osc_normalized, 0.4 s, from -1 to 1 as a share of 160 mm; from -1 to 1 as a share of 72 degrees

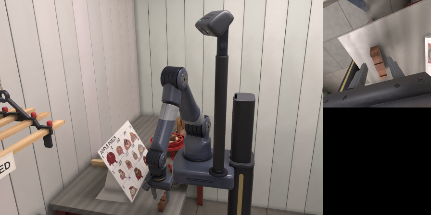R 174 319 64, -1 -20 -98, 100 -7 0, 51. Base. Camera -123 1315 817, 26 -92 -31, -96 -26 -3

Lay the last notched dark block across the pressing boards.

[0.001, -0.016, -0.146, 0.000, 0.000, 0.000, 0.08, 0.000, 0.000, 0.000]
